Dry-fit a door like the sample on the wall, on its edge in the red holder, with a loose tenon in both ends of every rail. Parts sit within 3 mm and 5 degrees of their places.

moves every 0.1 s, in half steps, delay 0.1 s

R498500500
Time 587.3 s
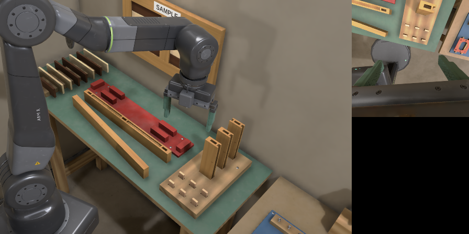C542 R526666424500600500592500460110e443579395

B503504500
B509513500
B518526500
B526537500
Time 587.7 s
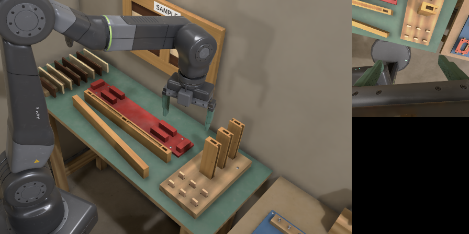C542 R523667429500600500592500460110e440579401

B531544499
B533546499
B531545500
B527539500
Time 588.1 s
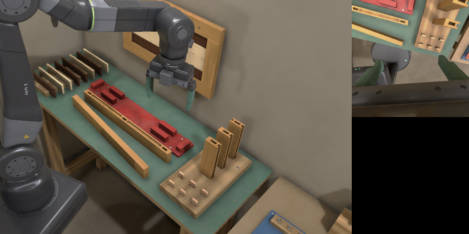C542 R511667450500600500592500460110e428579421

B521529500
R501498496 B512517500
hold
hold
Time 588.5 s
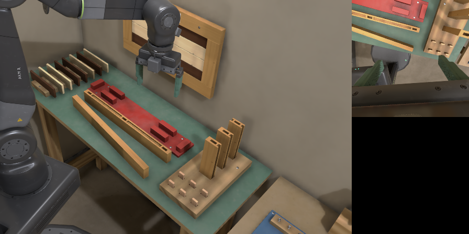C542 R505666459500600500592500460110e422579430

hold
hold
hold
hold
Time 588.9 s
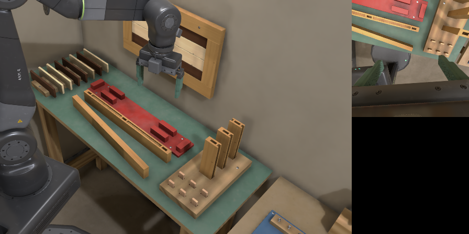C542 R506666458500600500592500460110e422579429

hold
R485500516500520500460
R472506534500544500460
R462526548500560500460
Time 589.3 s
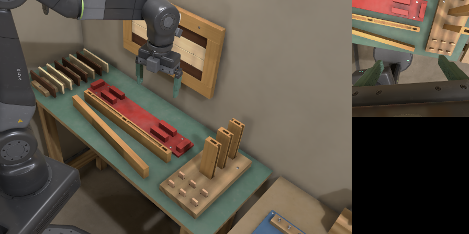C542 R503667461500600500585500447110e421579430

R457548554500570500500
R456562558500576500460
R456566558500576500470
R454570557502576500500
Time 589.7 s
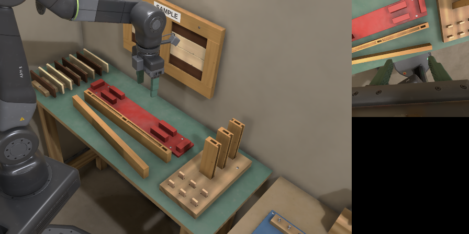C542 R494679473500600499545499411070e422580433

R454570557502576500500
R454572557500576500500
R454574557500576500500
R456578556502574498500
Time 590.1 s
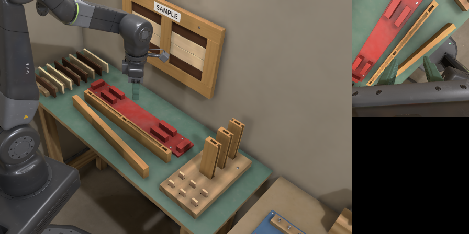C542 R485695486500600499491499400050e425581442

R459582552502570498500
R464588547502564500500
R467592541502556500500
R474594532502544500500
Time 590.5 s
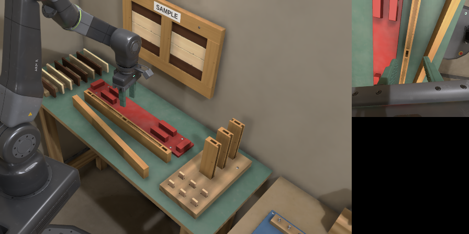C542 R477714496500600500446500416050e430586456

R480594523500534500500
R488578512500520500500
R493556505502508500500
R498528500
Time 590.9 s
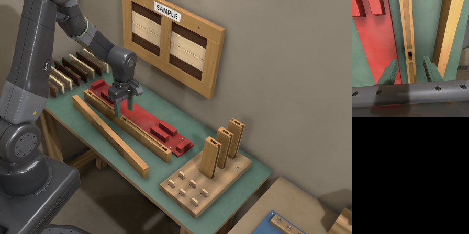C542 R474730500500600499433499426050e435593467

hold
hold
R498498498
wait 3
R498498498
hold
R498498498
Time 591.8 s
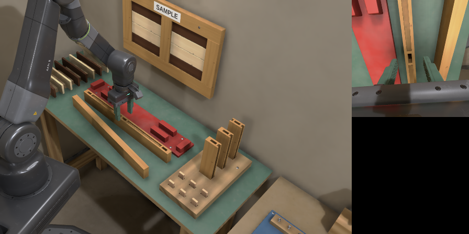C542 R474732500500600500433500426050e436594469

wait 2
R498522500
R500544500
R500552500
R500542500500502500460
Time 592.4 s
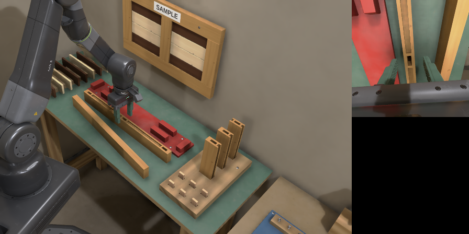C542 R474738500500600500433500426050e440599475

R498526498500502500460
R498508498500500498460
R498500498500500498460
R498498500500500500478
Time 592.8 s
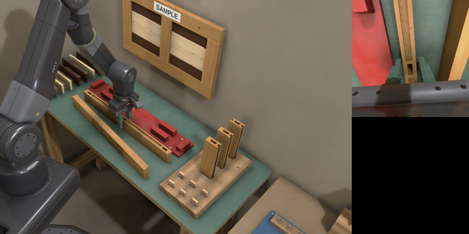C542 R474743500500600500432500426022e441601477

hold
hold
hold
hold
R500474502
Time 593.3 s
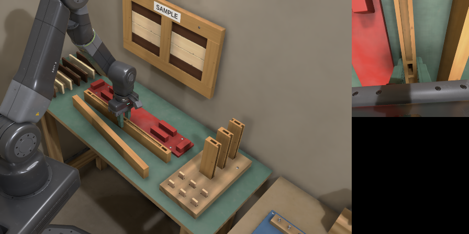C542 R474743500500600500432500426022e441601477

R505450507
R516434527
R528432549
R537448569
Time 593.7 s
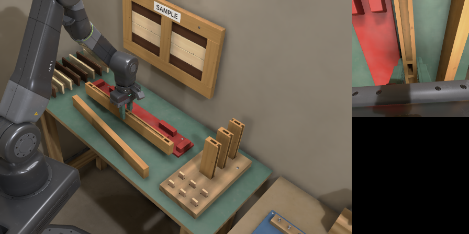C542 R477731506500600500432500426022e438596472

R541472574
R533502556
R519520534
R506518513
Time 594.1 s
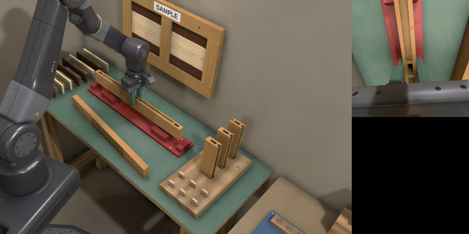C542 R485730518500600499432499426022e441601477

hold
hold
hold
R500502498
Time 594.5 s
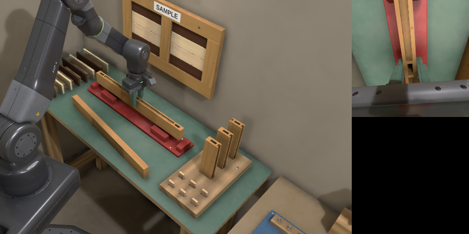C542 R485731518500600500432500426022e441601478

R500506498
R500508498
R498510498
R498512498
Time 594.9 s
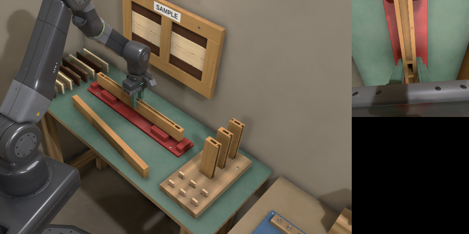C542 R485734518500600500432500426022e442603479

R498516498
R498520498
R498522498
R498518498
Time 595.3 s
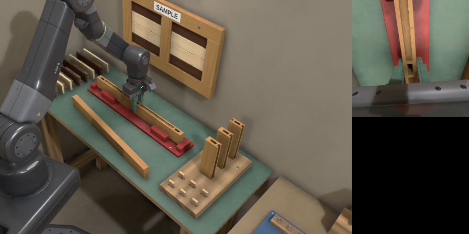C542 R485738518500600500433500426022e444605482

R498512498
R498504498
hold
R498502498500500500500
hold
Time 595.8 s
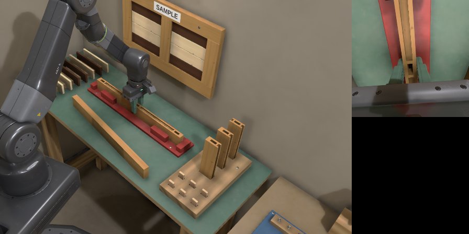C542 R485740518500600500433500426022e444606483

hold
R498504498500500500528
hold
hold
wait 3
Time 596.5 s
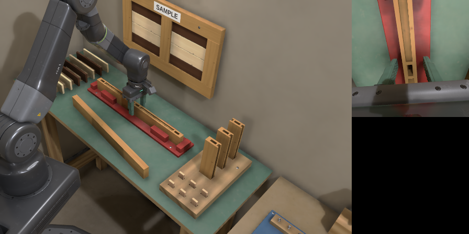C542 R485741518500600500433500426050e444606483

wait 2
R500470500
R501444494500500500480
R512436465
R526448431
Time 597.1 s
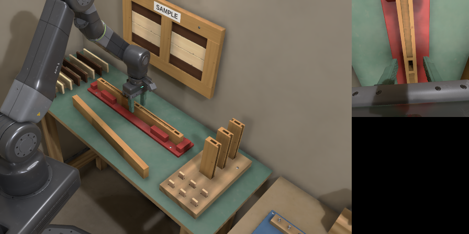C542 R485735518500600500433500426050e443603480

R535464409
R539480399
R540490395
R540494395
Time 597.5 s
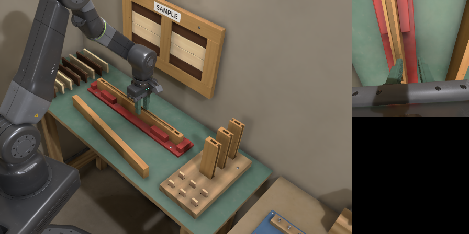C542 R493727498500600500433500426030e445595464

R540496395
R540498395
R540498393
R542498395
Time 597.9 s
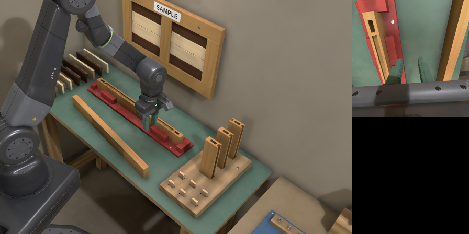C542 R502726475500600500433500426030e451593454

R542498395
R540498395
R540498395
R540502395
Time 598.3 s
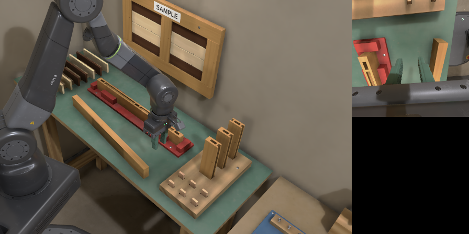C542 R511726453500600501433500426030e457593443

R539508397
R536514403
R528524428
R518528454
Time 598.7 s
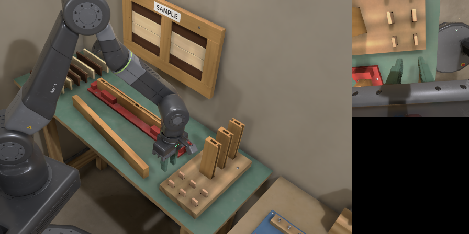C542 R519729431500600500432500426030e465596434

R508518479
R501506494
hold
R498500502500502500500
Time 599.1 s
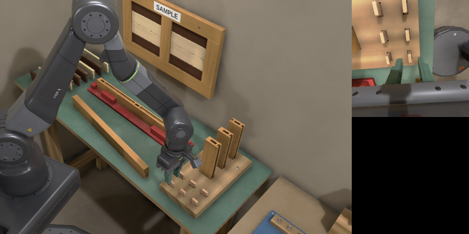C542 R521732427500600500433500426030e467598433

hold
R498500500
R498514502
R500528502
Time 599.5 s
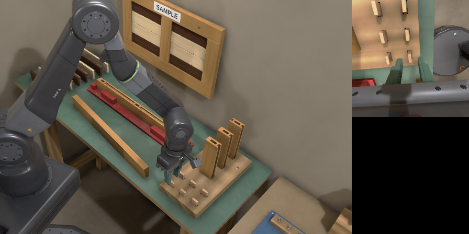C542 R521732427500600500432500427030e468598433

R500534502
R498528502500500500470
R496516501
R498506500
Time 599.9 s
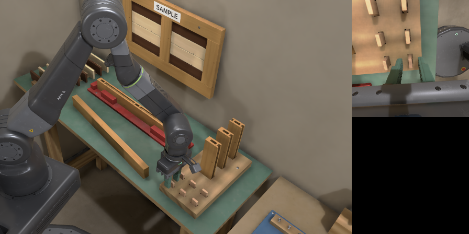C542 R521739428499600500432499427028e473602434

hold
hold
hold
hold
R498484500
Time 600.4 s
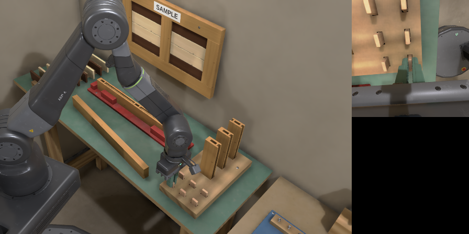C542 R521739428499600500432500427007e473602434

R497466504
R487452518
R476450537
R461460563
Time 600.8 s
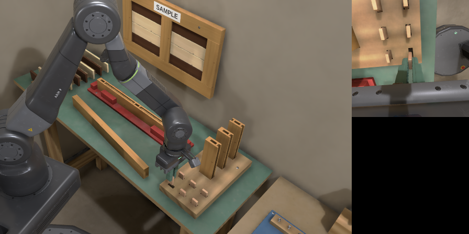C542 R518731432500600500432500427007e465596435

R450472581
R445480590
R442486592
R442490594
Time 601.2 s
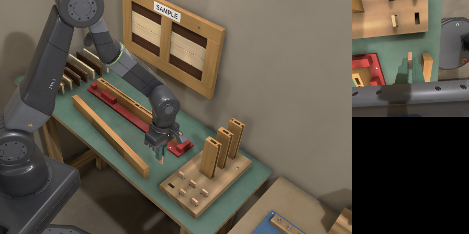C542 R508726450500600499432499427007e455592443

R442492594
R442492592
R442492592
R442492592
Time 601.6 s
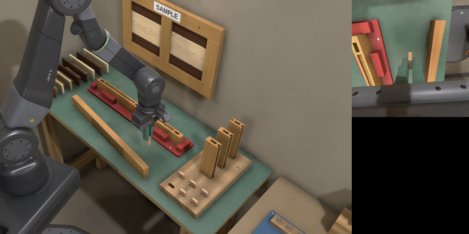C542 R496725470500600499432499427007e446590452

R442492592
R442490594
R444490594502498500500
R444492592
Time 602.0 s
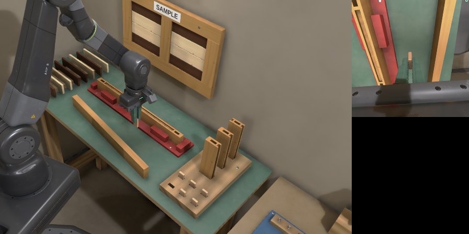C542 R484723490500600500432500426007e438590459

R442492592
R442492594
R442492592
R444492592
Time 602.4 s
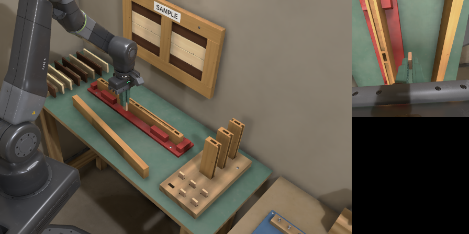C542 R472721510500600500433500426007e431591467

R444492592
R444492592
R445492590
R443494590
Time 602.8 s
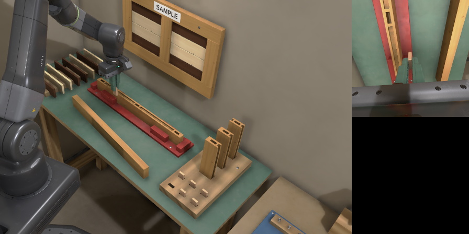C542 R460720530500600500433500426007e425595476

R443498590
R445502588
R450508583
R461520563
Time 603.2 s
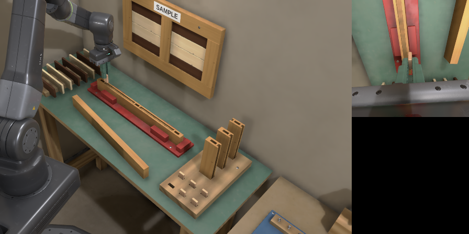C542 R448721549500600500433500426007e419601486

R475526539
R489516516
hold
hold
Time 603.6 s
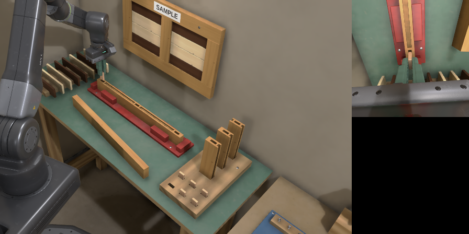C542 R445724555500600500433500426007e418604490

hold
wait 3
R502500498
hold
hold
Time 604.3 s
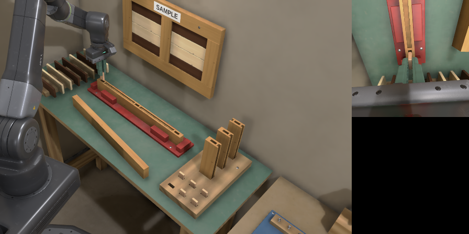C542 R445724555500600500433500426007e418604490

hold
R499502496
R499508496
R500512498
R500514500
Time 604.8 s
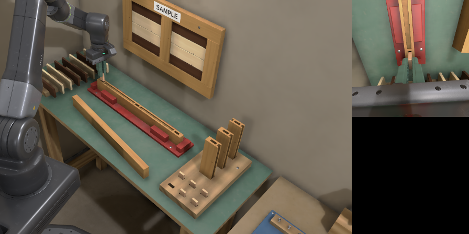C542 R445726554500600500433500426007e418605491

R500518500
R500524498
R500522498
R500516498
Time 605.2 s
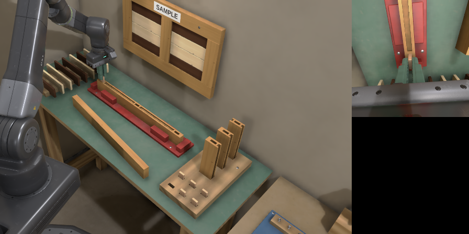C542 R445731555500600500433500426007e419607494

R500508498
hold
hold
R500502498498500500523
hold
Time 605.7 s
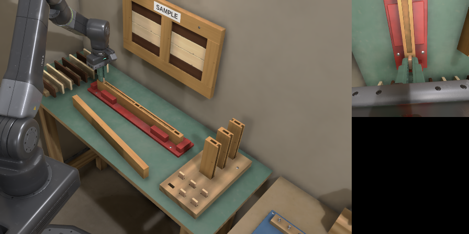C542 R445732555500600500433500426007e419608494

hold
hold
hold
hold
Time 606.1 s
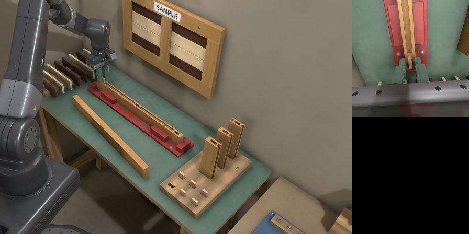C542 R445732555500600499433499426030e419608494

hold
hold
R501474492
R509452483
R528450454
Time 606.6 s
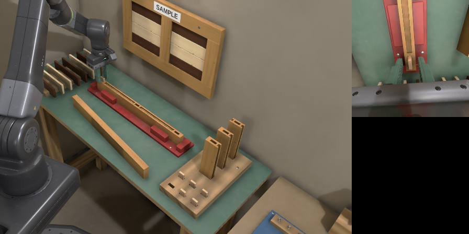C542 R445729554500600500433500426030e419605491

R547466425
R558482408
R560492405
R560498405
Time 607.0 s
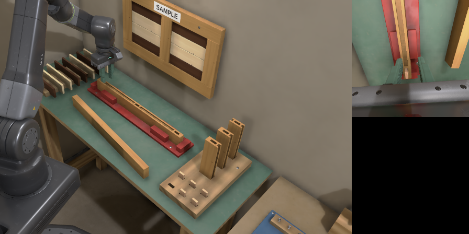C542 R455723538500600500433500426030e424598480

R558500404
R559500402
R559500402500500498500
R558502404
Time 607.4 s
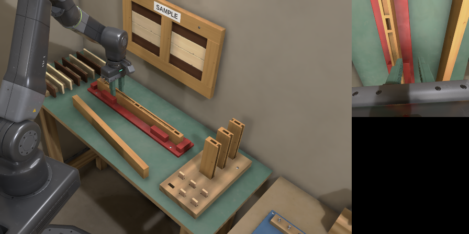C542 R468723518499600500433500426030e430593470

R558502406
R560502407
R560502405
R558502404
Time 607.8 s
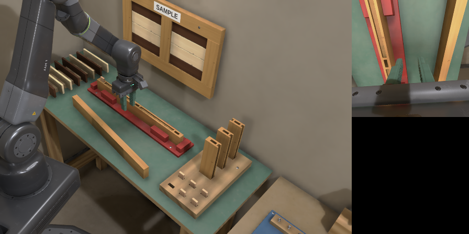C542 R481723498500600500433500426030e438591462

R558500404
R558500404
R558502404
R558502404
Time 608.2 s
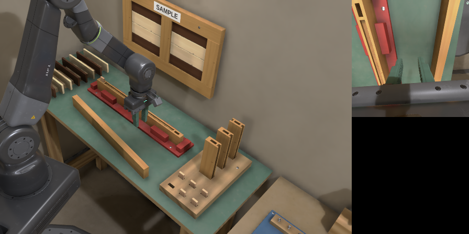C542 R492724480500600501433500426030e443590455

R558502404
R560502407
R560502407
R558502406
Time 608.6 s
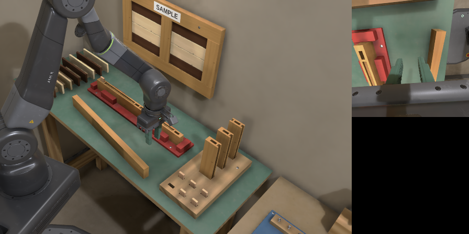C542 R507725457500600501433500426030e454592444

R558502406
R560504407
R560506407
R558512408
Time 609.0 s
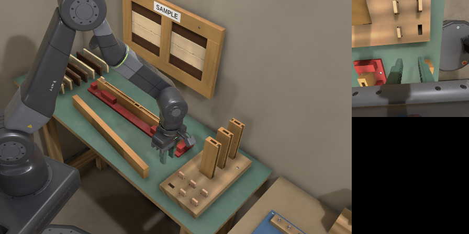C542 R519725437500600501433500426030e463595435

R553518413
R539526436
R523528461
R509520483
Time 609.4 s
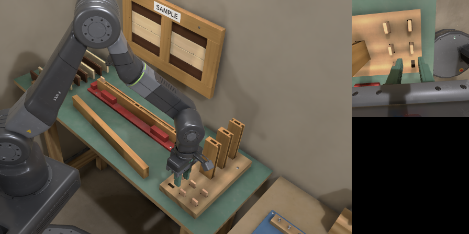C542 R529730421500600500433500426030e472600429

hold
hold
hold
hold
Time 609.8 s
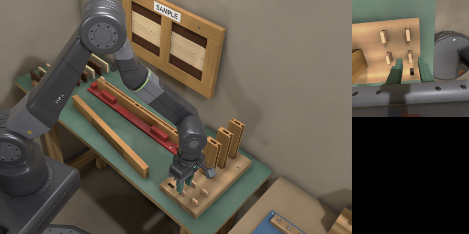C542 R530732419500600500433500426030e473601429

hold
R497498504
hold
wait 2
R498514500
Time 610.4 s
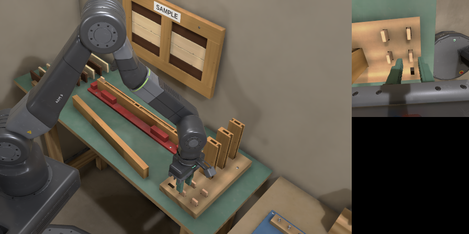C542 R530732420500600500433500426030e473601429

R498530500
R498536500
R498530500500500500470
R496516499
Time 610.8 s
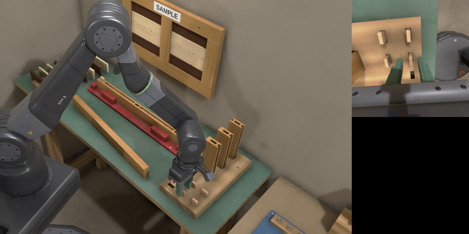C542 R530738420500600500433500426030e477604429

hold
R498500500
hold
hold
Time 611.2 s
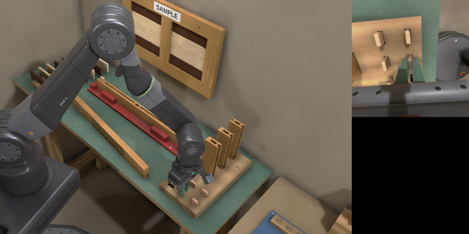C542 R530739420500600500433500426007e477605429

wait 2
R498484500
R498466502
R492448513
R485440528
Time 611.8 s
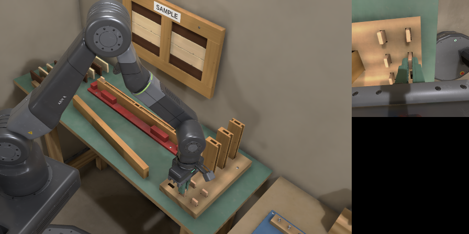C542 R530733421500600500433500426007e473601429

R473446554
R463458579
R456470592
R454480596
